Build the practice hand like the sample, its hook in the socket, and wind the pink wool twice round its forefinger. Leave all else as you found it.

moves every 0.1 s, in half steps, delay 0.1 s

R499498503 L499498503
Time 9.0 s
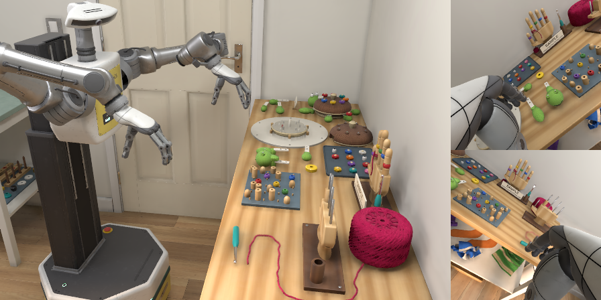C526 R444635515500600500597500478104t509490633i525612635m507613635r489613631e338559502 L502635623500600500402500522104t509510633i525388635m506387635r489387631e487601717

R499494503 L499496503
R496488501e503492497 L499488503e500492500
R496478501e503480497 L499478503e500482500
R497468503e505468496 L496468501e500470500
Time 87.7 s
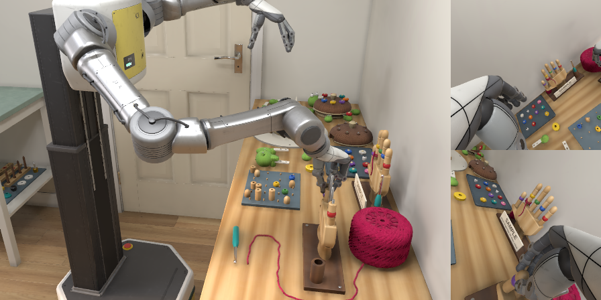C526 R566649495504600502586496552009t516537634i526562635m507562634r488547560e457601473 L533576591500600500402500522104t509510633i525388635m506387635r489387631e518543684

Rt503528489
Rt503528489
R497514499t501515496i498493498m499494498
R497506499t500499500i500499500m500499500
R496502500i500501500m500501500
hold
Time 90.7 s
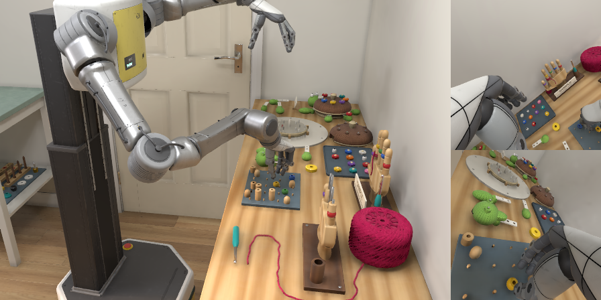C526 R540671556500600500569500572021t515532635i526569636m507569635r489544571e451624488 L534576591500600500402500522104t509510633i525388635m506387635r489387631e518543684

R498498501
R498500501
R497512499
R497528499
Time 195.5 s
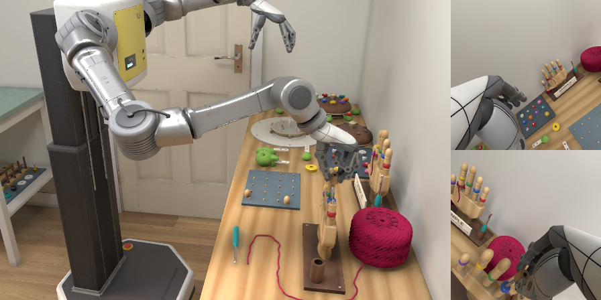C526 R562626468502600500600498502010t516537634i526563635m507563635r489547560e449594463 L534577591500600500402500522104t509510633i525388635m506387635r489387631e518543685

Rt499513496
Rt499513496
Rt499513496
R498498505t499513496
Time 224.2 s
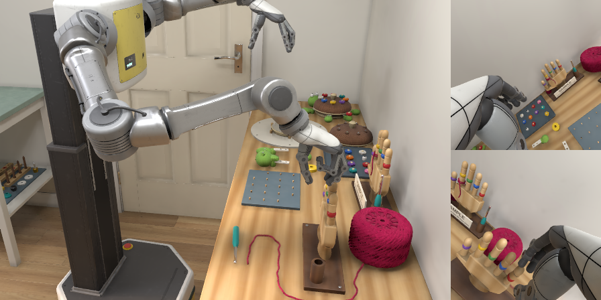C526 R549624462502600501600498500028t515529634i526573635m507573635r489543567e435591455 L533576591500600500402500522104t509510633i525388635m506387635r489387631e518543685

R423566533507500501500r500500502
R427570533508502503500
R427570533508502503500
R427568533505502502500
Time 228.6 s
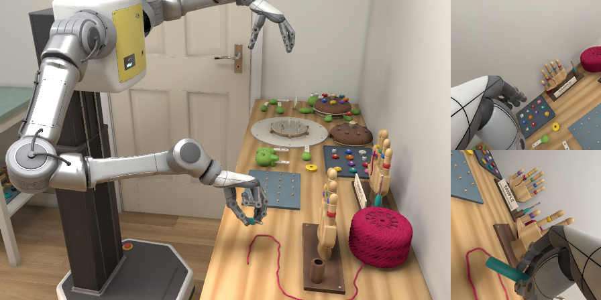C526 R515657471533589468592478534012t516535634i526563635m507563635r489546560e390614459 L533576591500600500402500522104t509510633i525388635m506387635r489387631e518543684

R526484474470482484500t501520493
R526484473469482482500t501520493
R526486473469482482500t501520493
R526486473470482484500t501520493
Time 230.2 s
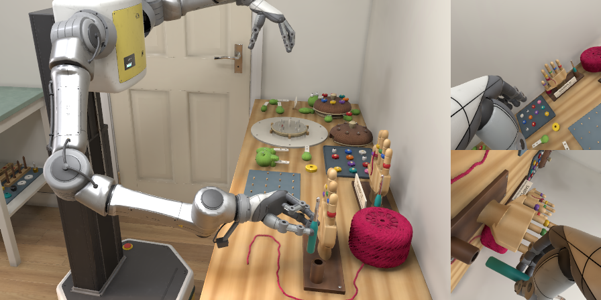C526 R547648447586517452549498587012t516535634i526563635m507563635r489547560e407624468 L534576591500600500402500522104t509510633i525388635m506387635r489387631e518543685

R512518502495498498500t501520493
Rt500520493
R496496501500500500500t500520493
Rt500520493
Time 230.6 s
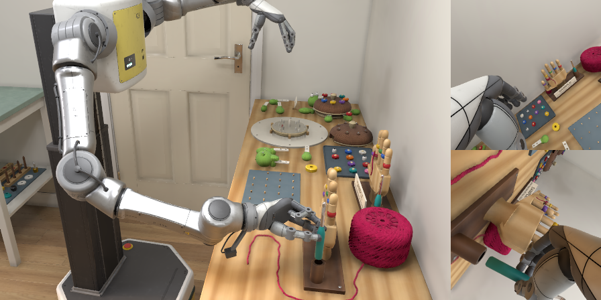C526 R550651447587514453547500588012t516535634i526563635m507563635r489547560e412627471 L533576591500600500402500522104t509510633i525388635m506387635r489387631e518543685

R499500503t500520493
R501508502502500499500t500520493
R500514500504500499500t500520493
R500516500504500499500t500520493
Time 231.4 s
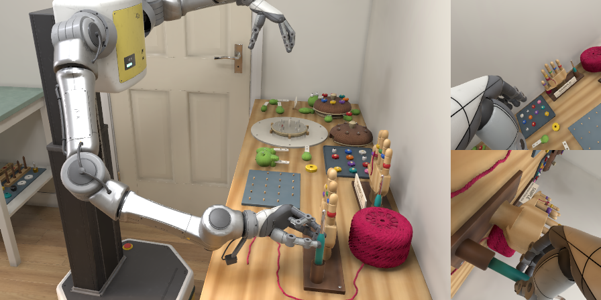C526 R550656447588515454547498588012t516535634i526563635m507563635r489547560e414629473 L534576591500600500402500522104t509510633i525388635m506387635r489387631e518543685

Rt500520493
R497498503t500520493
R497510503t500520493
R499524503t500520493
R499532503t500520493i498490497
R499532503t500520493
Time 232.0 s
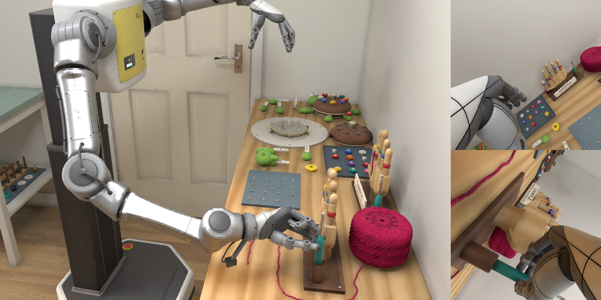C526 R550658447588515454547498588012t516535634i526563635m507563635r489547560e415630475 L533576591500600500402500522104t509510633i525388635m506387635r489387631e518543685

R498530501t500520493
R499526503t500515495i498492497m499492496
R499516503t500505499i499497499m500497499
R499506503t500499500i500501500m500501500
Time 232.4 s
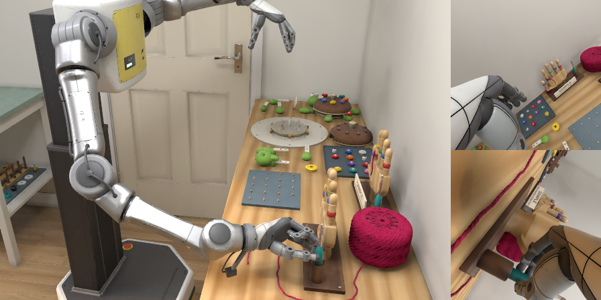C526 R550665447588514454547498588012t516535634i526563636m507563635r489547560e418632478 L534576591500600500402500522104t509510633i525388635m506387635r489387631e518543685

hold
Ri500501500m500501500
Rt500500499i500501500m500501500
Rt500498500i500504500m500503500
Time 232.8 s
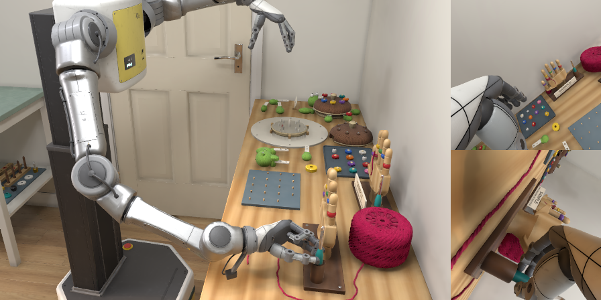C526 R550666447588514454547498588015t516533634i526564636m507565636r489547560e418632479 L533576591500600500402500522104t509510633i525388635m506387635r489387631e518543685

Rt499494500i500509500m500508500r500499503
R491498506t499493500i500511499r500497506
R474496515t499496500i500507500r500497507
R456494524t500500501i500501500r500498507
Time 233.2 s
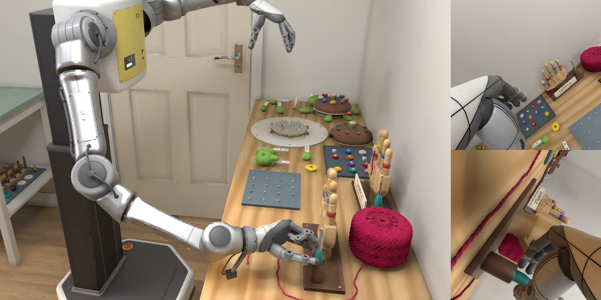C526 R550667447588515454547498588028t515528634i526573635m507572636r489545563e417632479 L534576591500600500402500522104t509510633i525388635m506387635r489387631e518543685

R445486530500500500500t500501500
R445478530i500498500r500500503
R449474529
R462476524r500500501
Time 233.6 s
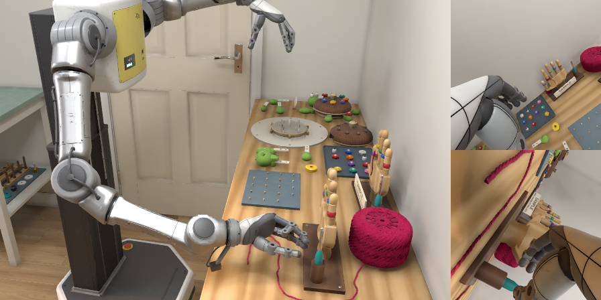C526 R539664452587515454547498588029t515528634i526574635m507573636r489543570e404634478 L533576591500600500402500522104t509510633i525388635m506387635r489387631e518543685

R479484513
hold
hold
hold
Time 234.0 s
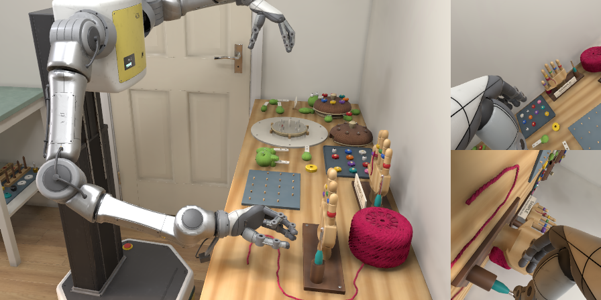C526 R534661455587515454547498588029t515528634i526573635m507573636r489543571e398634478 L533576591500600500402500522104t509510633i525388635m506387635r489387631e518543685

hold
hold
hold
Rt499496501i499506501m499496497
Rt497485503i497518503m498483485
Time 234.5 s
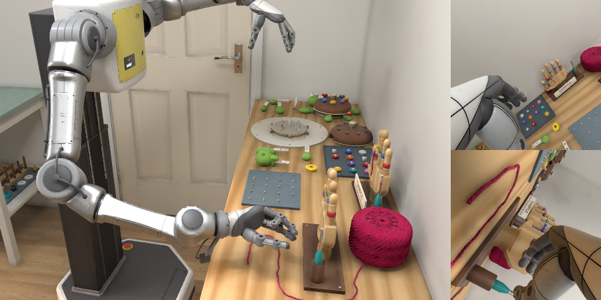C526 R534661455587515454547498588029t515528634i526573635m507573636r489543571e398634478 L533576591500600500402500522104t509510633i525388635m506387635r489387631e518543684

Rt495472501i496529501m499477467
Rt495469498i493530498m500481456
Rt497477496i494520496m501492464
Ri495509497m501497483
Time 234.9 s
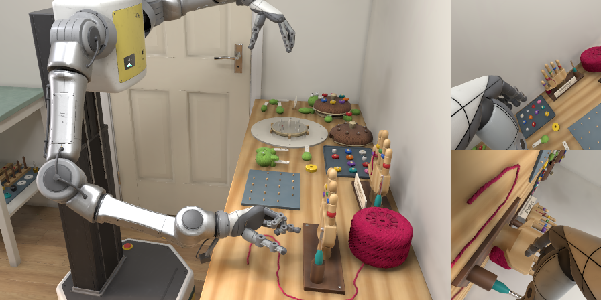C526 R534661455587515454547498588064t510497635i520607636m506547593r489543571e398634478 L534576591500600500402500522104t509510633i525388635m506387635r489387631e518543685

Ri498503499m500499493
Rt500499500m500500496
Rm500501497
Rt501505501i500494501
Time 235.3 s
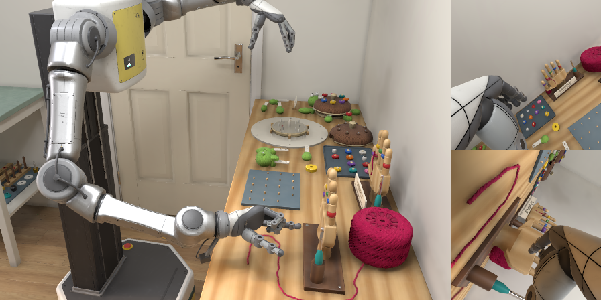C526 R534661455587515454547498588074t509489633i516613634m506547581r489543571e398634478 L534576591500600500402500522104t509510633i525388635m506387635r489387631e518543685

R495494504508506503500t502509501i500491501
R491488506516510507500t502511501i500489501
R488484507521516509500t502510500i500490500
R486482508526520511500t502510499i500490498
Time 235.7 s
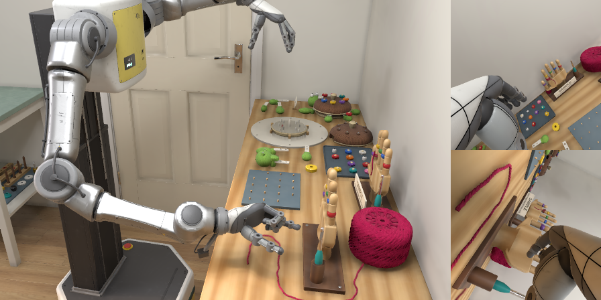C526 R533661455584521451551493585058t510500634i517601636m507547580r489543571e396634477 L534576591500600500402500522104t509510633i525388635m506387635r489387631e518543685

R488480507529520512500t502510495i500490494
R487482505529520512500t502510492i499490491
R487484505529520512500t503509490i500490490
R486484508529520512500t502509493i500490494
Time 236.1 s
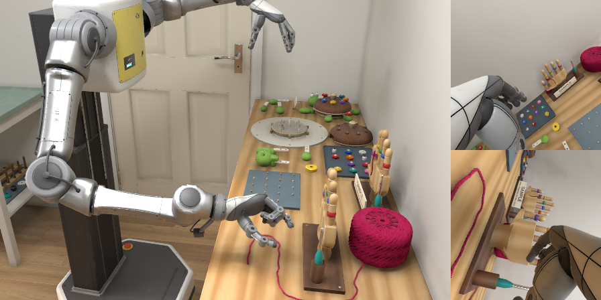C526 R530658456574539445565482574036t513514628i516586628m507547580r489543571e393631475 L533576591500600500402500522104t509510633i525388635m506387635r489387631e518543685

R486482508527520513500t502510496i501491498
R485484506529520512500i501490500
R487488505529520512500t501505499i501490500
R487490505529520512500t501503500i501494500
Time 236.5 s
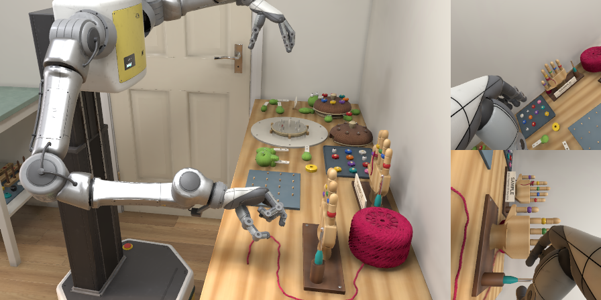C526 R527656457561557445577474559020t515524622i517574624m507547580r489543571e391628471 L533576591500600500402500522104t509510633i525388635m506387635r489387631e518543684

R485490506527520513500t501504500i501494500
R485492506527520513500t501506500
R485496506529520512500t501504500
R484498504529522512500t501504500
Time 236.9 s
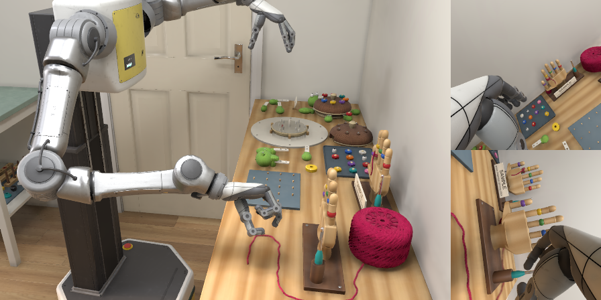C526 R524656458547573451587472541011t516530622i518567624m507547580r489543571e392625468 L533576591500600500402500522104t509510633i525388635m506387635r489387631e518543684

R484500502529522512500t501504500
R486502503529520512500t500503499i500496498
R484506504529520512500t500501500i500500499
R484510504527520513500t500501500i500499499
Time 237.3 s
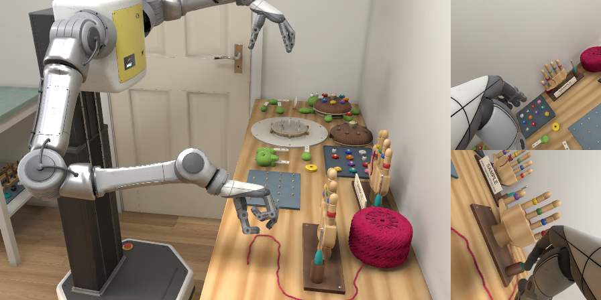C526 R520657458533586462594473521006t517534622i519565623m507547580r489543571e393624467 L533576591500600500402500522104t509510633i525388635m506387635r489387631e518543684

R482518503527520513500t500505499i501495498m500500498r500500498
R480524504529520512500t501510497i502490496m500500496r500500497
R479530502529522512500t500500501i500502501m500500501r500500501
R479532502529522512500
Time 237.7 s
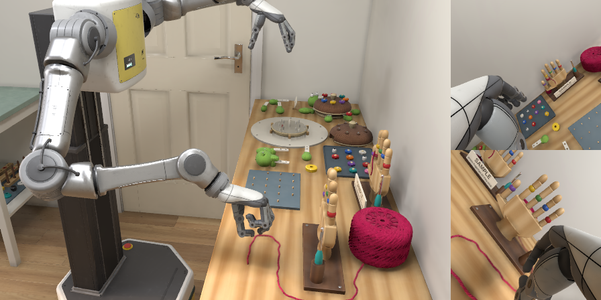C526 R516662459520595477598480502000t518540620i520559620m507547577r489543569e394624467 L534576591500600500402500522104t509510633i525388635m506387635r489387631e518543685

R480532504527520513500t499495502i498507503
R480532504527518513500
R484524502521514509500
R488516503514510507500
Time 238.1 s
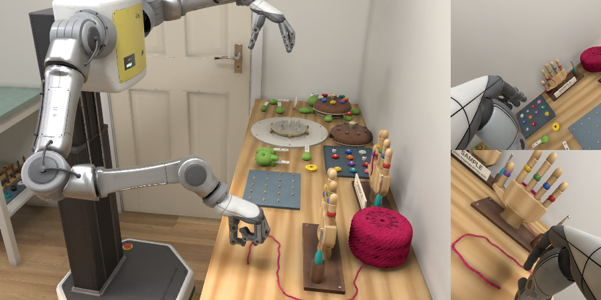C526 R512670460509599494598490485005t517535622i518566624m507547580r489543572e394626469 L534576591500600500402500522104t509510633i525388635m506387635r489387631e518543685

R494506502508506503500
hold
hold
hold
R499512513
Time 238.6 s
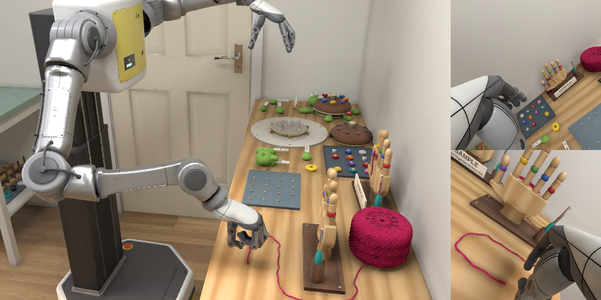C526 R511672460507600499598493481005t517535622i518567624m507547580r489543572e394626469 L534576591500600500402500522104t509510633i525388635m506387635r489387631e518543685

R502526527
R505536535500498500500
R505536535
R504534526
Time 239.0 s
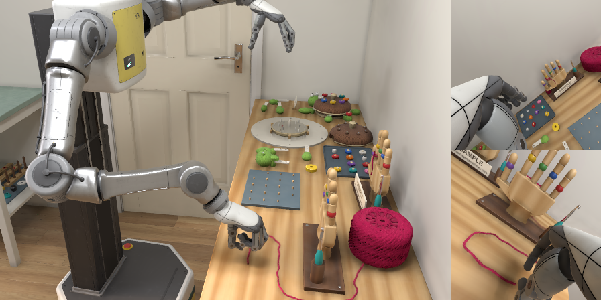C526 R511676464507600499598493481005t517535622i518567624m507547580r489543572e395629472 L533576591500600500402500522104t509510633i525388635m506387635r489387631e518543685

R501530514
R499526507
R497524503
R499516503
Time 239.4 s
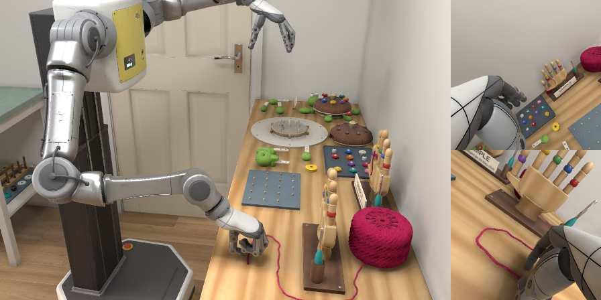C526 R512684468507600499598493482005t517535622i518567624m507547580r489543572e396633476 L534576591500600500402500522104t509510633i525388635m506387635r489387631e518543684

R499508503
hold
R499504503
Rt500501501i500498500
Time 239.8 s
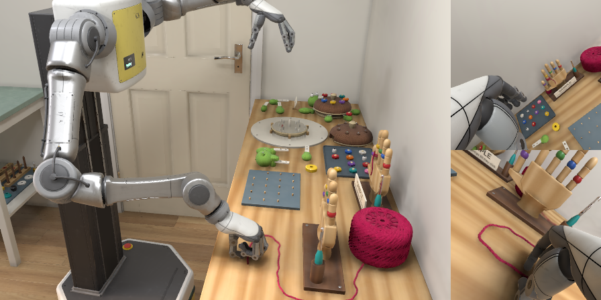C526 R512686468507600499598493482005t517535622i518566624m507547580r489543572e396634477 L533576591500600500402500522104t509510633i525388635m506387635r489387631e518543684

Rt501504501i501495500
hold
Rt501504500i501495500
Rt501504500i500495500
Rt501504500
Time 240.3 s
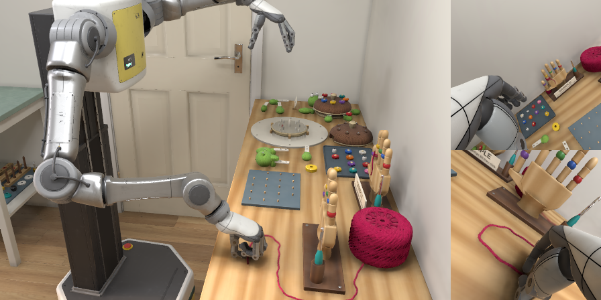C526 R512686468507600499598493482000t518540622i519561623m507547580r489543572e396634477 L533576591500600500402500522104t509510633i525388635m506387635r489387631e518543684

Rt500504501i500496501
Rt500504501i500496501
Rt500501500i500499500
Rt501505498i501495498m500500499r500500499
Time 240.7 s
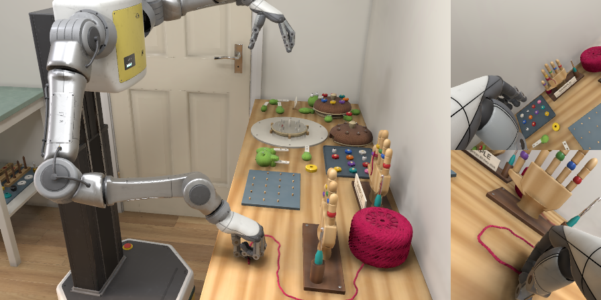C526 R513686468507600499598493482000t519544623i519558624m507547580r489543572e396634477 L533576591500600500402500522104t509510633i525388635m506387635r489387631e518543685

Rt501508496i502492496m500500496r500500497
Rt501509496i502490496
Rt501509497m500500497r500500497
Rt501509497m500500497r500500497
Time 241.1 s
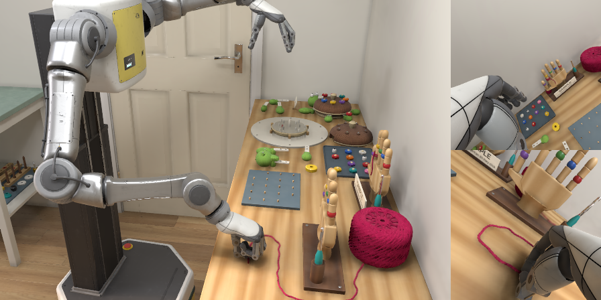C526 R512686468507600499598493482000t519545622i520558623m507547577r489543569e396634477 L534576591500600500402500522104t509510633i525388635m506387635r489387631e518543684

Rt501509497m500500497r500500497
R496498501t501509496m500500497r500500497
R496490501t501509496m500500497r500501497
R496474501498498501500t501509496m500500497r500501497
